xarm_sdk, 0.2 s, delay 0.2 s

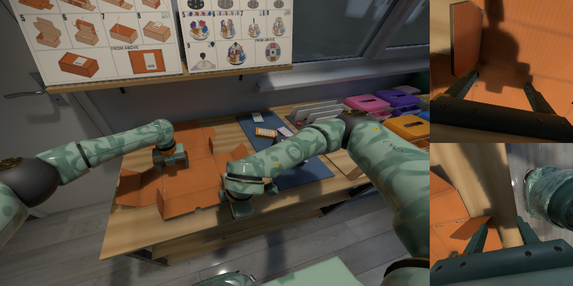R 340 -115 65, 13 1 -99, -99 1 -13, 60. L 560 61 15, 1 0 -100, 2 -100 0, 100. Base. Head -14 46. Camera 179 -20 529, 68 -17 -72, -25 -97 0
right.set_servo_cartesian([340.4, -115.1, 65.4, -172.8, 0.5, -90.5])
right.set_gripper_position(460)
left.set_servo_cartesian([560.0, 61.5, 15.2, -179.9, -0.4, 1.2])
left.set_gripper_position(773)
base.move(0.0, 0.0, 0.0)
head.move(-14.3, 45.9)

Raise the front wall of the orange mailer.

right.set_servo_cartesian([386.2, -114.8, 79.2, -164.6, 0.3, -90.5])
right.set_gripper_position(465)
left.set_servo_cartesian([558.2, 61.8, 7.5, -179.6, -0.2, 0.8])
left.set_gripper_position(774)
